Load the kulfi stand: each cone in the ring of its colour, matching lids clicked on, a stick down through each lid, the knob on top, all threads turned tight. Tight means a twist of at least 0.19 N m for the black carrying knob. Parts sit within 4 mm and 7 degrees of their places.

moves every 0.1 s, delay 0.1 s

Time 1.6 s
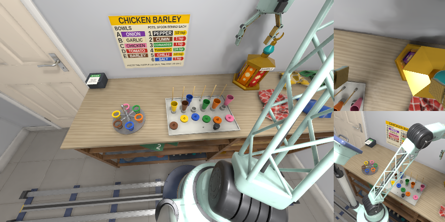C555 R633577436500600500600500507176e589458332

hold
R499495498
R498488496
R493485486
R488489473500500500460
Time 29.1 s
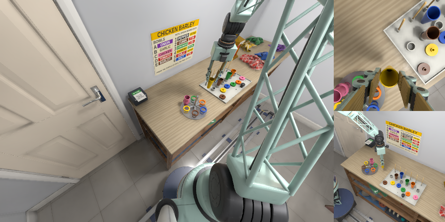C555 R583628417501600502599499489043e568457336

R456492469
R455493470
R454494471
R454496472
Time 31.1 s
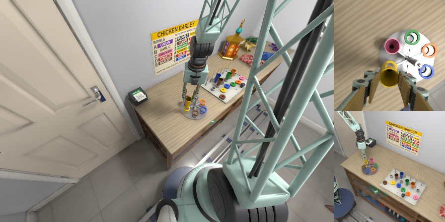C555 R538638376500600500599500489043e544449323

R500526500
R500520500
R500513499
R500509500
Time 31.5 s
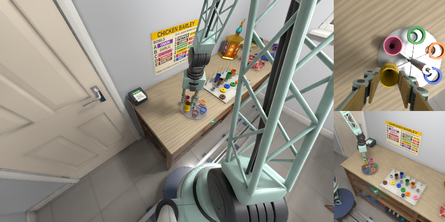C555 R538649376500600499599500489043e543455334

R500504500
hold
hold
R500501500500500500514
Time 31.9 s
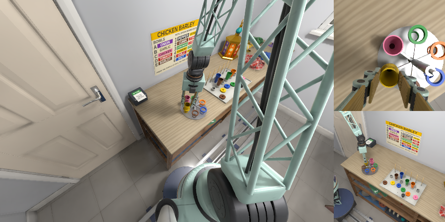C555 R538652376500600500599500489043e543457336

hold
R500500500
hold
hold
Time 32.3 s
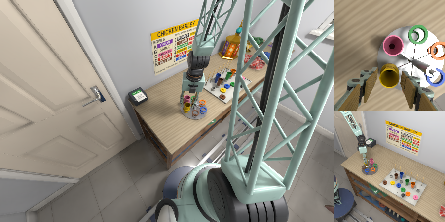C555 R538652376500600500599500489057e543457336

hold
hold
hold
hold
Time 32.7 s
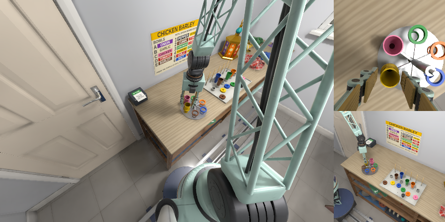C555 R538652376500600500599500489057e543457336

hold
hold
hold
hold
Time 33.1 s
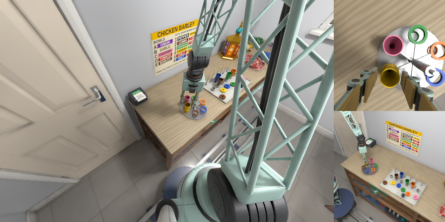C555 R538652376500600500599500489057e543457336

hold
hold
R500492500
R500482500
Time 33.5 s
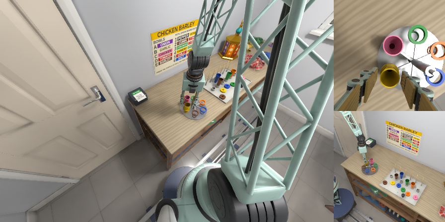C555 R538652376500600500599500489057e543457336

R500469500
R501460501
R504453503500496500500
R509451508500492500500
